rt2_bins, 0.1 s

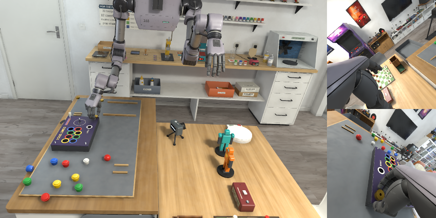R 390 -344 951, -1 0 -100, 93 -37 -1, 31, tips 15 24 125, 22 70 126, 5 69 125, -11 41 63, -27 38 58. L 589 256 1362, 0 0 -100, -100 0 0, 96, tips 15 12 123, 26 -105 124, 5 -106 125, -16 -106 122, -40 -102 103. Base. Camera 1650 3 1723, -87 5 -48, 1 100 7

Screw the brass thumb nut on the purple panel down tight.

0 128 128 128 129 128 168 173 128 128 128 128 128 128 128 128 128 128 128 128 128 128 128 128 128 128 128 128 128 0 128 128 128 128 128 128 128 128 128 128 128 128 128 128 128 128 128 128
